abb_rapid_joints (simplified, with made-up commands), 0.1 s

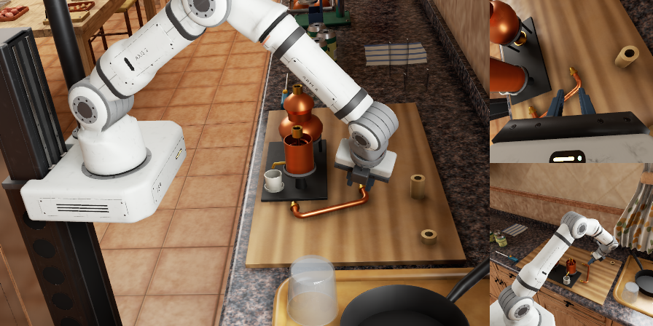R joints 14 48 86 30 66 -110, 624 -39 79, -14 50 -85, 96 -14 -24, 28. Torso joints 595. Camera 683 -1153 784, -23 84 -50, 97 20 -11
MoveAbsJ [14.2,48.5,86.1,29.8,65.6,-109.7], v10, fine, tool0;
g_MoveTo 27.9;
Set_torso [595.3];

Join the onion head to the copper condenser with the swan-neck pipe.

MoveAbsJ [15.1,51.6,82.6,33.0,69.9,-119.9], v150, fine, tool0;
